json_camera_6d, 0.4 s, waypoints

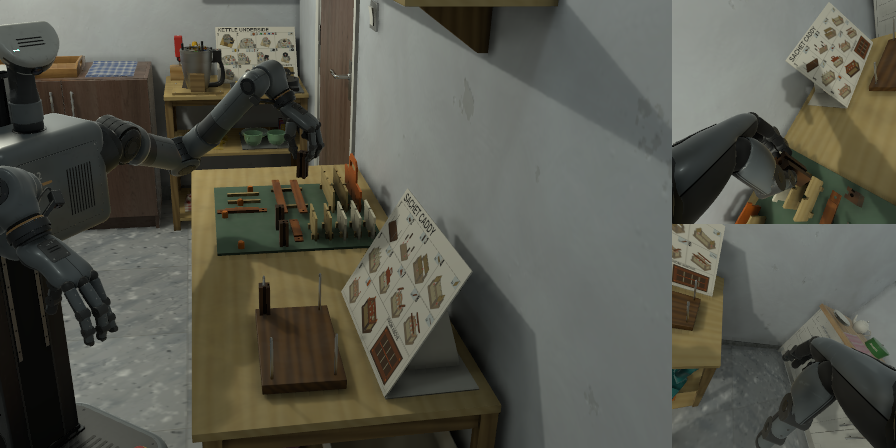R -400 144 1153, -2 92 40, 87 22 -44, 96, tips 17 -13 122, 29 106 123, 6 107 125, -18 107 121. L -87 -180 1944, -2 91 41, -93 -17 32, 19, tips 17 -29 123, 25 -65 125, 6 -65 124, -14 -42 57. Base. Camera 879, 2 -91 -40
{"right": {"position": [-0.400, 0.144, 1.153], "rotation": [0.494, -0.340, 0.800, 0.869, 0.217, -0.445], "gripper": 0.096, "thumb": [0.017, -0.013, 0.122], "index": [0.029, 0.106, 0.123], "middle": [0.006, 0.107, 0.125], "ring": [-0.018, 0.107, 0.121]}, "left": {"position": [-0.087, -0.180, 1.944], "rotation": [-0.360, 0.375, -0.854, -0.933, -0.169, 0.319], "gripper": 0.019, "thumb": [0.017, -0.029, 0.123], "index": [0.025, -0.065, 0.125], "middle": [0.006, -0.065, 0.124], "ring": [-0.014, -0.042, 0.057]}, "base": [0.000, 0.000, 0.000]}

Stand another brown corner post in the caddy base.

{"right": {"position": [-0.399, 0.145, 1.153], "rotation": [0.494, -0.341, 0.800, 0.869, 0.218, -0.444], "gripper": 0.096, "thumb": [0.017, -0.013, 0.122], "index": [0.029, 0.106, 0.124], "middle": [0.006, 0.107, 0.125], "ring": [-0.018, 0.107, 0.121]}, "left": {"position": [-0.048, -0.142, 1.833], "rotation": [-0.683, 0.278, -0.675, -0.730, -0.285, 0.621], "gripper": 0.005, "thumb": [0.018, -0.041, 0.120], "index": [0.024, -0.059, 0.123], "middle": [0.006, -0.059, 0.122], "ring": [-0.013, -0.042, 0.057]}, "base": [0.000, 0.000, 0.000]}
